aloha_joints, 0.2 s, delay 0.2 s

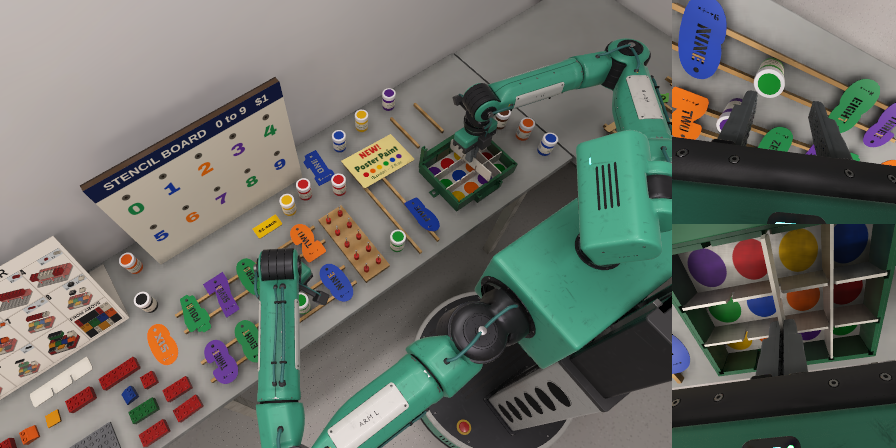R joints 83 43 -88 118 -91 91 -107, 473 -156 81, -10 0 -100, 3 -100 0, 2. L joints 101 95 -96 126 92 -94 -132, 384 477 143, 1 0 -100, -28 96 0, 52. Torso joints 569. Base. Camera 4 526 1221, 40 -20 -89, -55 -83 -7
[1.760, 1.661, -1.676, 2.207, 1.598, -1.644, -2.312, 0.47, 1.448, 0.750, -1.536, 2.055, -1.580, 1.595, -1.863, 0.02, 0.569, 0.000, 0.000, 0.000]

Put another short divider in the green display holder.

[1.760, 1.661, -1.676, 2.207, 1.599, -1.644, -2.312, 0.47, 1.426, 0.760, -1.554, 2.086, -1.664, 1.558, -1.838, 0.00, 0.569, 0.000, 0.000, 0.000]
